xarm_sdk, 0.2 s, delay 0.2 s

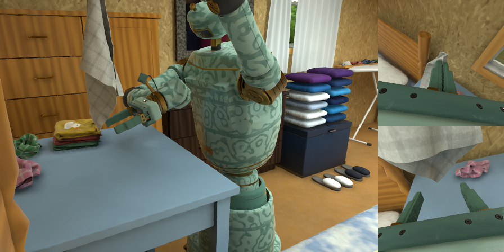R 564 138 981, 95 4 -31, 4 -100 -1, 74. L 562 132 1339, 82 46 -33, 49 -87 0, 2. Base. Camera 748 876 1204, -47 -83 -30, -87 50 -1
right.set_servo_cartesian([563.9, 137.7, 980.5, -177.8, -71.6, 0.3])
right.set_gripper_position(571)
left.set_servo_cartesian([561.7, 132.5, 1338.5, -179.4, -70.5, 28.5])
left.set_gripper_position(14)
base.move(0.0, 0.0, 0.0)

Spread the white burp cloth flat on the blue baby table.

right.set_servo_cartesian([583.7, 139.3, 986.1, -178.2, -73.2, 1.4])
left.set_servo_cartesian([562.3, 133.1, 1338.7, -179.5, -70.5, 28.7])
left.set_gripper_position(0)
base.move(0.0, -0.1, 0.0)
